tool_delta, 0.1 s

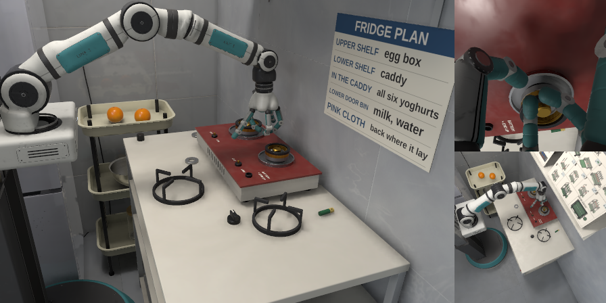R 135 491 1210, 4 100 -3, 74 -5 -67, 20, tips 0 -18 132, 108 -35 133, 10 15 132, -10 15 132, -112 -37 130. Base. Camera 626, 1 42 91, 100 -2 0

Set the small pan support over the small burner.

R465537500501499504501t500500500i505499495m500500500r500499500l499499498 B500500500
